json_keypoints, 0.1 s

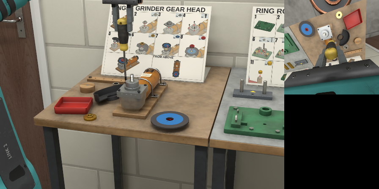R 412 -232 269, 0 0 -100, 31 95 0, 31. Camera -780 -347 532, 92 5 -38, 4 -100 -3
{"arm": {"points": [411.6, -232.7, 388.8, 403.7, -256.7, 268.8, 419.4, -208.2, 268.8]}}

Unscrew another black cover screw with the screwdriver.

{"arm": {"points": [411.8, -232.9, 388.7, 396.1, -246.3, 268.7, 427.4, -218.9, 268.8]}}
